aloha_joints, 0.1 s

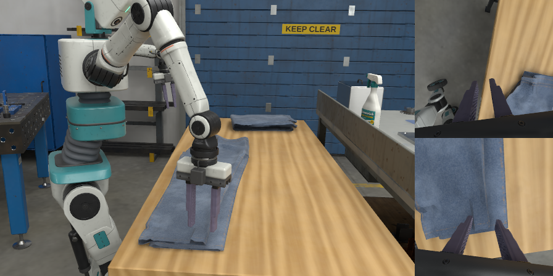R joints -23 128 -52 99 -18 28 -96, 219 -615 54, -1 1 -100, 70 -72 -2, 50. L joints 120 71 -122 110 -86 77 118, 445 362 182, 14 -2 -99, 98 -15 14, 25. Torso joints 390. Base. Camera -117 -1440 517, 37 89 -26, 92 -38 1
[2.103, 1.239, -2.123, 1.925, -1.495, 1.347, 2.060, 0.20, -0.410, 2.227, -0.901, 1.724, -0.313, 0.484, -1.667, 0.39, 0.390, 0.000, 0.000, 0.000]

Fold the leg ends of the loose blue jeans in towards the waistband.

[2.103, 1.239, -2.123, 1.924, -1.495, 1.347, 2.061, 0.20, -0.421, 2.207, -0.881, 1.711, -0.346, 0.482, -1.698, 0.37, 0.390, 0.000, 0.000, 0.000]
